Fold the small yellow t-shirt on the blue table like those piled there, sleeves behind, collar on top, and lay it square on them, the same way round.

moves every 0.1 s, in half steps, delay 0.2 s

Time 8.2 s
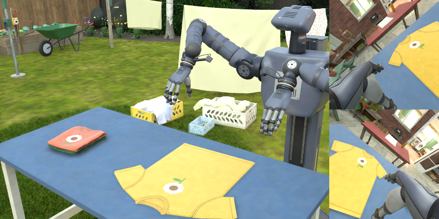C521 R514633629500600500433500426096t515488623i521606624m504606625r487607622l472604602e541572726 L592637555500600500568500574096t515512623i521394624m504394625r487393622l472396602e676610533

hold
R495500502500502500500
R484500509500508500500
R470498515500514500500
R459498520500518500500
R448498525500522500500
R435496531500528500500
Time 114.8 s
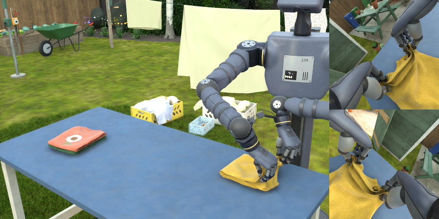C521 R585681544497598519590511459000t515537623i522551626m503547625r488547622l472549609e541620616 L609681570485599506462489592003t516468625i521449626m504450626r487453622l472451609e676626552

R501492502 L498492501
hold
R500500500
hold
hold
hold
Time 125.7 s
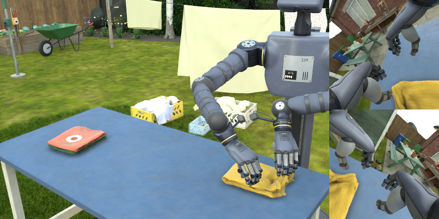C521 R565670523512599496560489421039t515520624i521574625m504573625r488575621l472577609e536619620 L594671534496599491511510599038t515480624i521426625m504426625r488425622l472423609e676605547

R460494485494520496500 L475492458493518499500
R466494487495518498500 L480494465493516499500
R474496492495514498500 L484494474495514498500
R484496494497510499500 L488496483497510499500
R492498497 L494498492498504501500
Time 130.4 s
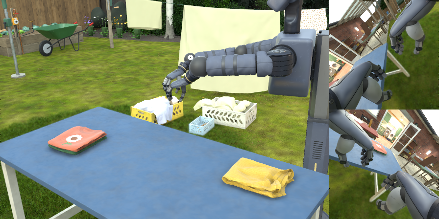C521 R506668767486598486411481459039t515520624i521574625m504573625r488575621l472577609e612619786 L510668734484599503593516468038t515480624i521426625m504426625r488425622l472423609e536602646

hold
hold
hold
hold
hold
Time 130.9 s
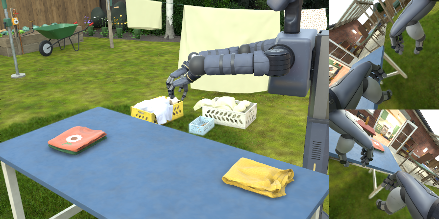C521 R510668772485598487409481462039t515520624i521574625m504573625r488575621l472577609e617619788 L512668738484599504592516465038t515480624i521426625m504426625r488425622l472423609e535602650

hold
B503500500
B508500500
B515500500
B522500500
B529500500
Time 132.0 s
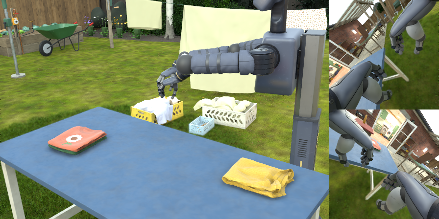C521 R494668780485598487409481462039t515520624i521574625m504573625r488575621l472577609e601619796 L497668746484599504592517465038t515480624i521426625m504426625r488425622l472423609e519602658

B558500500
B562500500
B564500500
B566500500
B568500500
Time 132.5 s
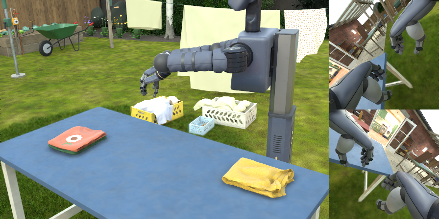C521 R467668794485598487409481462039t515520624i521574625m504573625r488575621l472577609e574619810 L469668760484599504592517465038t515480624i521426625m504426625r488425622l472423609e492602671

B569500500
B569500500
B569500501
B568500501
B566500500
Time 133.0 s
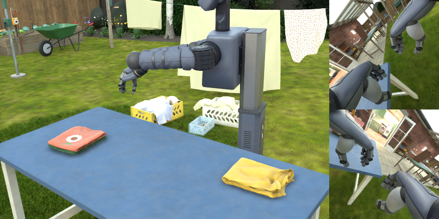C521 R433668810485598487409481462039t515520624i521574625m504573625r488575621l472577609e540619826 L436668777484599504592516465038t515480624i521426625m504426625r488425622l472423609e458602688

B563500500
B561500500
B557500500
B553500500
B549500500
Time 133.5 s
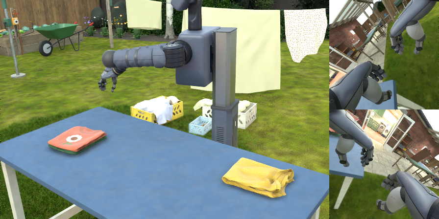C521 R401668826485598487409481462039t515520624i521574625m504573625r488575621l472577609e508619842 L404668793484599504592516465038t515480624i521426625m504426625r488425622l472423609e426602704

B545500500
B539500500
B533500500
B527500500
B521500500
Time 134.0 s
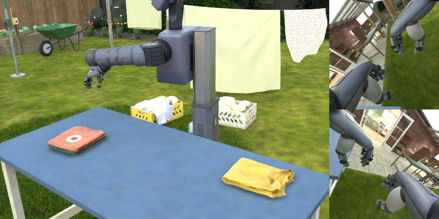C521 R378669838485598487409481462039t515520624i521574625m504573625r488575621l472577609e485619854 L380669804484599504592516465038t515480624i521426625m504426625r488425622l472423609e403602715

B514500500
B508500500
B503500501
B500500504
B499500508
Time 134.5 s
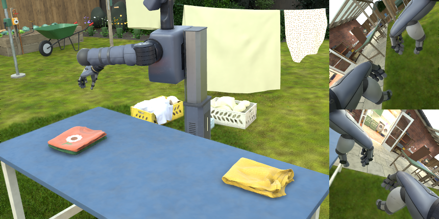C521 R368669843485598487409481462039t515520624i521574625m504573625r488575621l472577609e475619858 L371669809484599504592516465038t515480624i521426625m504426625r488425622l472423609e394602720

B500500514
B500500519
B500500523
R499500498 L499500498 B500500527
B500500531
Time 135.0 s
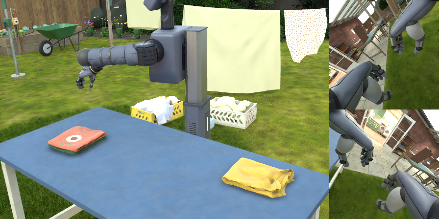C521 R365668837486598486411481459039t515520624i521574625m504573625r488575621l472577609e471619857 L369668803484599503593516468038t515480624i521426625m504426625r488425622l472423609e395602715

B500500535
R499500498 L499500498 B500500540
B500500544
B500500548
R501498497 L501500497 B500500552
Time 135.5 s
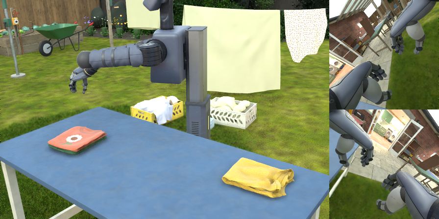C521 R353668818487598484417481448039t515520624i521574625m504573625r488575621l472577609e456619851 L361668785483599501597516480038t515480624i521426625m504426625r488425622l472423609e398602701

B500500556
B500500559
R499500498 B500500562
B500500565
B500500568
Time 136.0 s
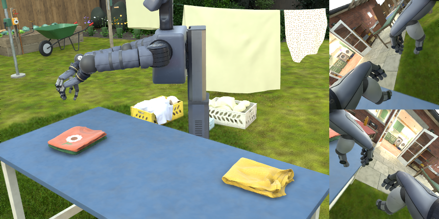C521 R340668783491598482429481432039t515520624i521574625m504573625r488575621l472577609e434619837 L355669753484599498599516500038t515480624i521426625m504426625r488425622l472423609e408602678

L501498497 B500500571
B500500574
B500500576
B500500578
B500500580
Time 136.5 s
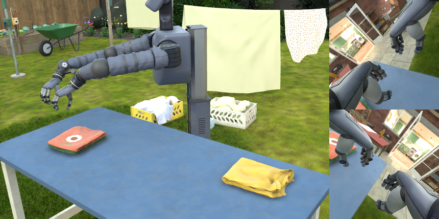C521 R334668736496598480449481416039t515520624i521574625m504573625r488575621l472577609e410619812 L356668710485599494595516526038t515480624i521426625m504426625r488425622l472423609e427602652

B500500582
R502498499 B500500583
B500500584
B500500585
B500500586
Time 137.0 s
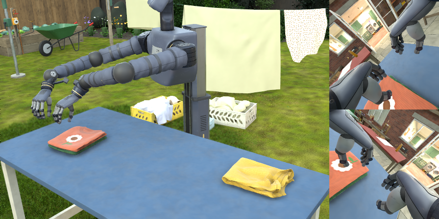C521 R342668682502598480477481404039t515520624i521574625m504573625r488575621l472577609e392619778 L371668664487599490583516554038t515480624i521426625m504426625r488425622l472423609e456602630

B500500587
B500500587
R502500499 B500500587
B500500586
B500500586
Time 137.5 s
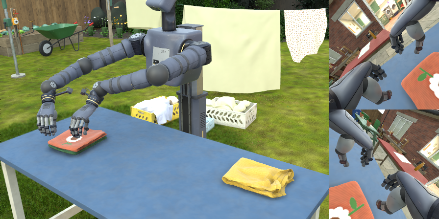C521 R369668629508598482509481402039t515520624i521574625m504573625r488575621l472577609e385619736 L402668622491599486561516578038t515480624i521426625m504426625r488425622l472423609e494602617

B500500585
B500500584
B500500582
B500500581
B500500579
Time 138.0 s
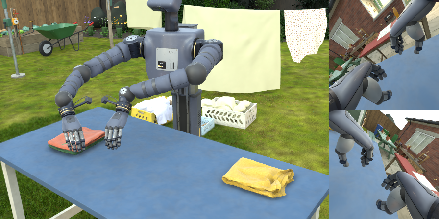C521 R411669589514598486540481410039t515520624i521574625m504573625r488575621l472577609e392619695 L445668592496599484533516593038t515480624i521426625m504426625r488425622l472423609e533602618

B500500577
B500500574
R498498501 B500500572
B500500569
B500500566
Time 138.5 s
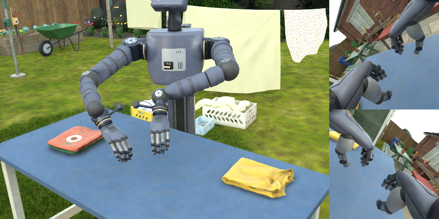C521 R459669565517598490565481426039t515520624i521574625m504573625r488575621l472577609e410619661 L490668579501599484504516599038t515480624i521426625m504426625r488425622l472423609e567602629

B500500563
B500500560
L498500501 B500500556
B500500552
R498500501 B500500549
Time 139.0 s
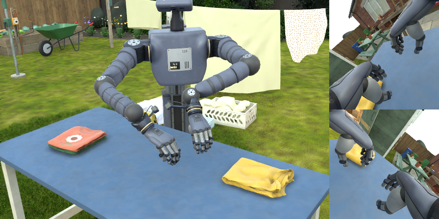C521 R503668557519598495581481445039t515520624i521574625m504573625r488575621l472577609e431619638 L530668578505599484479516596038t515480624i521426625m504426625r488425622l472423609e592602646

B500500545
B500500541
B500500537
R498500501 B500500532
L497498499 B500500528
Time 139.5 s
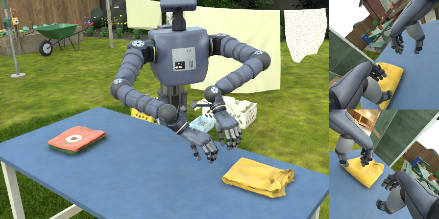C521 R535668559520598498590481460039t515520624i521574625m504573625r488575621l472577609e450619625 L558669584508599486462516591038t515480624i521426625m504426625r488425622l472423609e607602661

B500500523
R498498501 B500500519
B500500514
R497500499 L498500501 B500500510
R497500499 B500500505
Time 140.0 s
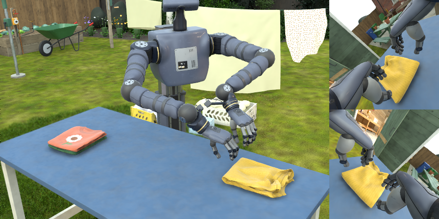C521 R553668562520598500593481470039t515520624i521574625m504573625r488575621l472577609e462619619 L573668589509599486453516587038t515480624i521426625m504426625r488425622l472423609e614602671

hold
hold
R500506500 L498506501
R499514503 L498514501
R499524503 L498524501
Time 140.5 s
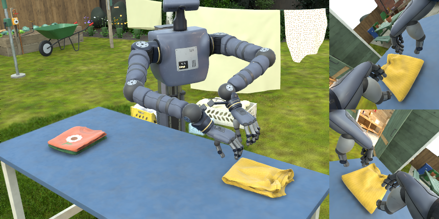C521 R556668563520598501594481471039t515520624i521574625m504573625r488575621l472577609e464619618 L576668590510599487451516586038t515480624i521426625m504426625r488425622l472423609e615602673

R498532501 L498530501
R498534501501500502500 L496536502
R499534503501498502500 L496536502500498500500
R499534503 L496534502
R498534501 L497534503e493512499
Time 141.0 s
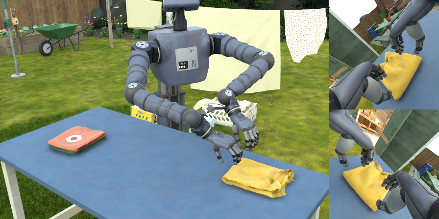C521 R556675563519598501594482471039t515520624i521574625m504573625r488575621l472577609e465622619 L575675590510599487451516586038t515480624i521426625m504426625r488425622l472423609e614607673

R498534501 L496532502
R499532503 L496532502
R499524503 L496528502501500502500
R499520503501500502500 L501518502
R500516500 L501514502
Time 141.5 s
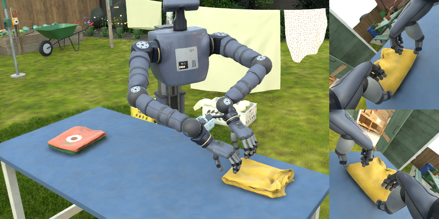C521 R555684563519598501594482472039t515520624i521574625m504573625r488575621l472577609e467627621 L574685591510599487451516586038t515480624i521426625m504426625r488425622l472423609e611612672

R500514500 L501514502
R501514502 L500514500
R501514502 L500514500
R500514500 L500514500
R500514500 L500514500
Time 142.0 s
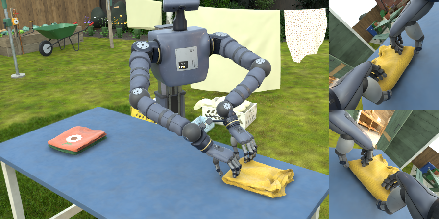C521 R555689564518598502594483472039t515520624i521574625m504573625r488575621l472577609e469629622 L574689591509599487451516586038t515480624i521426625m504426625r488425622l472423609e610615672

R497514499 L498516501
R499514498 L498514501
R500510500m500501500 L500508500
hold
hold
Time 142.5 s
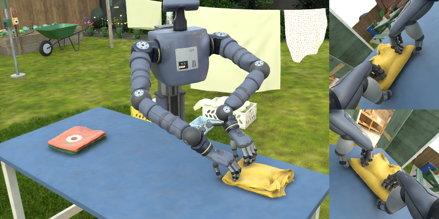C521 R555693563519598502594482472039t515520624i521573625m504573625r488575621l472577609e471631623 L574693591509599487451516585039t515480624i521426625m504426625r488425622l472423609e609617672

hold
R502504499500500500500t500505500i500496500m500496500r500495500l500495500 L502504499t500495500i500504500m500505500r500505500l500506500
R504502498 L503504497499500498500
R504502498500500500500i500495500m500496500l501495500 L505502496t500495500i500504500m500505500r500505500l500506500
R503502497499500498500t500504500i500495500m500496500r500495500l501495500 L504502498t500496500i500504500m500505500r499505500l500505500
Ri500495500m500496500l500495500 L504502498499500498500t500496500i500504500m500505500r499505500l500505500
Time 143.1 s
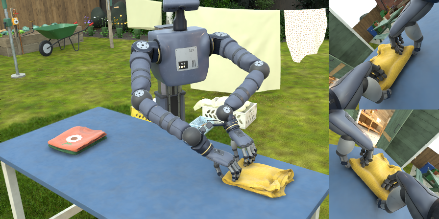C521 R556693563519598501594482472032t515524624i521570625m504570625r488571621l472573609e471631623 L574693590510599486451517585031t515476624i521430625m504430625r488429622l472429609e609617672

R502502499t500504500i500495500m500496500r500495500l500495500 L504502498t500496500i500504500m500506500r500506500l500505500
R503502497499500498500t499504500i500495500m500496500r500495500l500495500 L504502498499500498500t500495500i500504500m500506500r500506500l500505500
R503502497t499504500i500495500m500496500r500495500l500495500 L503502497498500496500t500495500i500504500m500506500r500506500l500505500
R504504498497500497500t500504500i500495500m500496501r500495500l500495500 L503502497498498496500t500495500i500504500m500506499r500506500l500505500
R503502497497500497500t500505500i500494500m500496501r500495500l500495500 L504502498498498496500t499495500i500504500m500507499r500506500l500505500
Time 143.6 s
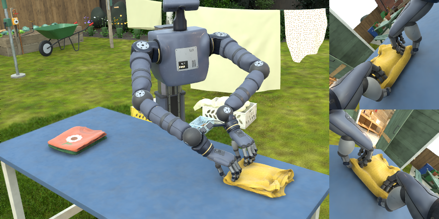C521 R557693563521598500594479472022t515528624i521564626m504565625r488565622l472565609e472632623 L575693590511598485451519585020t515471625i521435625m504436626r487437622l472436609e609617672

R501502497498500496500t500505500i500494500m500496500r500495500l500495500 L504502498498500496500t499494499i500505500m500507499r500506499l500505500
R503504497498500496500t499506500i500493500m500494500r500495500l500495500 L504502498498500495500t499494499i500505500r500506499l501505500
R501504497t499506499i500492499m500494499r500495500l500495500 Lt500493499i500505500m500507499r500506500l501505500
R501504497t499507499i500492499m500494500r500494500l500495500 Li500506500m500507499r500505500l500505500
Rt499507499i500491498m500494499r500494500l500495500 Lt500498500i500507500m500507499r500505500l500505500
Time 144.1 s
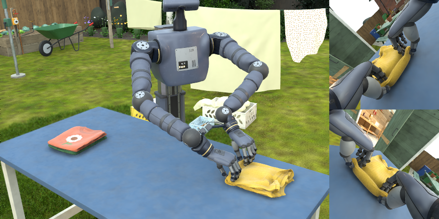C521 R558692562525597498593476473012t516531625i521557627m504559626r488558622l472557609e472633624 L576692589516597483452523585010t515467625i521440626m504442626r487446621l472444609e608618672

Rt499502500i499496499m500494500r500494500l500495500 Lt499499499i500508499m500502498r500505499l500505500
Rm500494499r500494499l501495500 Li500509498
Rm500493499r500495499 Li500508498
Rm500495499 Lt501478493i499512495m501508497
Rt501521493i499488496m500494497 Lt504462483i498520490m501512495
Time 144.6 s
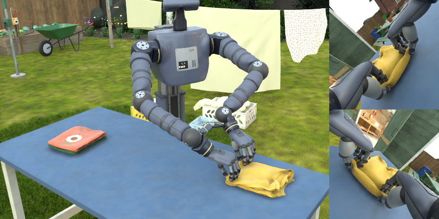C521 R558692562525597498593475473007t516532626i521554627m504554626r488549622l472550609e472633624 L576692589516597483452523585009t515469625i521445627m503444625r487452621l472451609e607618672

Rt504538483i498479491m501490494 Lt506452472i497527485m501515493
R496508500t507549471i498471485m501486491 Lt506455473
Lr501501500
Rt506546472
Lm504515493
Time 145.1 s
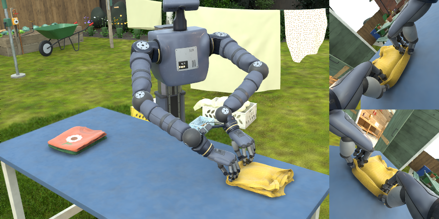C521 R558692562525597498593475473003t517536625i522554626m508554626r487548622l473549609e472633624 L576692589516597483452523585002t515463624i521445626m501446625r487452622l472451609e607618672

Ri497471485 Lt506456474i497529486
R500504500 L503502501
R500496500500498500500 L503494501t506456473i497530485m505515492e504488498
R500488500499498498500e489490496 L503486501500498500500t506455473m505516492
R497482499 L501480502
R497476499 L499476503501500502500
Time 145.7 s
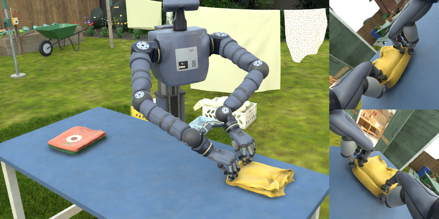C521 R558691562525597498593475474003t517536624i522554627m509554626r487548622l473549609e471633624 L576691589516597483452523584002t516463624i522445627m501446626r487452622l472451609e608617672

R499470503501500502500 L499470503i497530485
R496466502 L499466503
R495462502 L495462504501500502500
R493460503501500502500 L493460505i497531484
R492456506 L494456507e508470499
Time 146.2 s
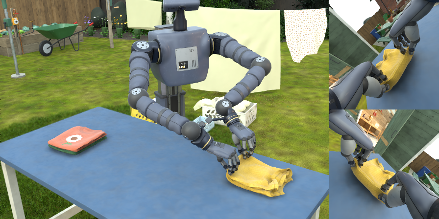C521 R557684562525597498593475474003t517536624i522554627m509554626r488548622l473549609e468629622 L576684590515597483451522584001t516463624i521445627m501447626r488452622l472451609e610612672

R491452508501500502500 L492454508503500501500
R488452512 L490454511
R484452514501502502500 L487452515501500502500
R481454517e463468495 L484452518501502502500
R478452520501502502500 L483454521501504502500
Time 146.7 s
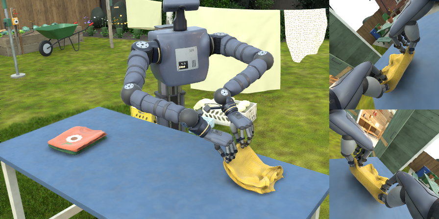C521 R555671565524597498594477473003t517536624i522554627m509554626r488548622l473549609e461623620 L573672592514598484451520585001t516463624i521446627m501447626r488452622l472451609e613605672

R476454524503504501500 L481454521e504468500
R474456526503504501500 L477456523503504501500
R473456527501504502500 L474458526503504501500
R471458528501504502500 L474458526501504502500
R471462528 L476462526501504502500
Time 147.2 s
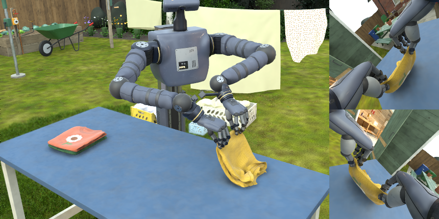C521 R548659571522597499593478470003t517536624i522554627m509554626r488548622l473549609e449615619 L568659598512598485453519586001t516463624i521446627m501447626r488452622l472451609e615598673

R471466528503502501500 L476464526503504501500
R471468528503504501500 L474468526503504501500
R470468526501504502500 L474470525500504500500
R468470527501504502500 L474472525500504500500t506454472e495478498
R469472529501504502500 L472470525501504502500
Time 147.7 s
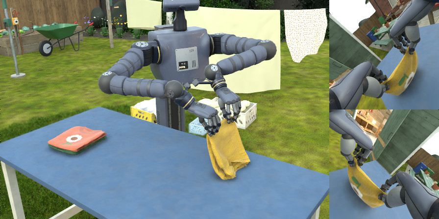C521 R540649578521598499592480466003t517536624i522554627m509554626r488548622l473549609e438610622 L561649605510598485456518588001t516463624i521446627m501447626r488452622l472451609e615593673

R467472530501504502500 L473472527503504501500
R467472530501504502500 L473474527503504501500
R465472530503504501500 L470474526501504502500
R465474530503504501500e461480521 L468474527500504500500
R463476531500504500500 L469474529502506499500
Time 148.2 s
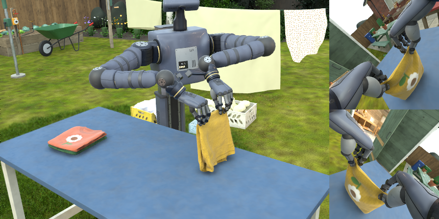C521 R531641586520598498591481463003t517536624i522554627m509554626r488548622l473549609e428605626 L553642612509599485460517590001t516463624i521446627m501447626r488452622l472451609e614588672

R464476533500504500500 L467474530503506501500
R462476534503506501500 L467476530501504502500e484484494
R462478534 L465480530501504502500e482484493
R461480535501504502500 L465480530500506500500e482486493
R459480536501506502500 L464480533500506500500e482488493
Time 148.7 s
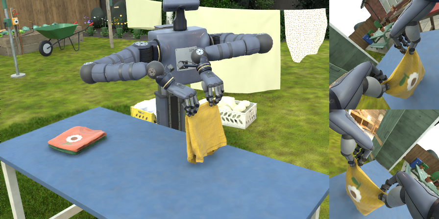C521 R521635595520598498589481458003t517536624i522554627m509554626r488548622l473549609e417601633 L544635620507599486464516592001t516463624i521446627m501447626r488452622l472451609e610584671

R459480536501506502500 L464482533503506501500e477486493
R461484535501504502500 L465484530503506501500
R463486531500504500500 L468486527500504500500
R465488530502504499500 L470488526500504500500
R468490527503504501500 L471490524
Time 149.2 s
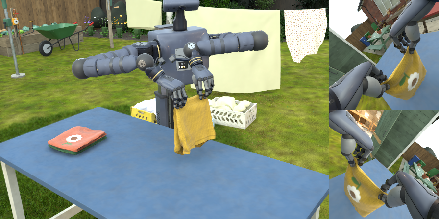C521 R510630605519598498587482454003t516536624i522554626m509554626r488548622l473549609e406598643 L534630628506599486469515594001t516463624i521446627m501447626r488452622l472451609e604581669

R473492523501504502500 L477492521500504500500e481478497
R478494520 L481494517501504502500e484466503
R481496517500502500500 L485496515e486474502
R486498513 L488498512502502499500e488488499
R491498508500502500500 L491498508
